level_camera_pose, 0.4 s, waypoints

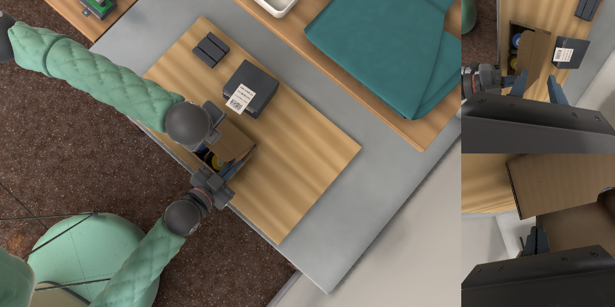R 12 1212 215, 64 29 71, -74 -1 67, 2. L -49 1085 279, 18 96 21, 64 -27 72, 40. Base. Camera 1314, 0 98 20, 100 0 0
R503803304564529571426499567002 L488771320518596521564473572040 B500500500

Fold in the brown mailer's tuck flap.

R503803304564530571426499568000 L485781316514598516565479573040
